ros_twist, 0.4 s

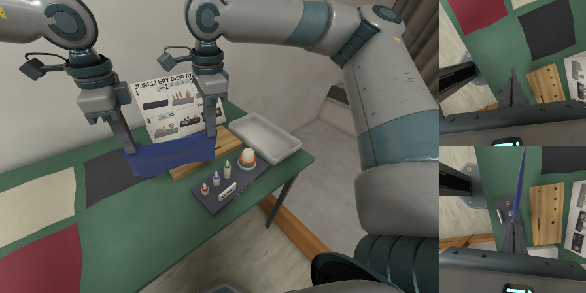R 496 -135 275, 0 0 -100, 100 -2 0, 2. L 499 78 277, 0 1 -100, 100 -1 0, 2. Base. Head -20 43. Camera 136 -30 566, 68 -25 -69, -34 -94 0

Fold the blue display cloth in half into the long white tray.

right_twist: {linear: {x: -0.002, y: -0.002, z: 0.001}, angular: {x: 0.00, y: 0.00, z: 0.00}}
right_gripper: {position: 0.003}
left_twist: {linear: {x: -0.002, y: -0.002, z: 0.001}, angular: {x: 0.00, y: 0.00, z: 0.00}}
left_gripper: {position: 0.003}
cmd_vel: {linear: {x: 0.052, y: -0.063}, angular: {z: -0.312}}
head: {pan: 0.00, tilt: 0.00}
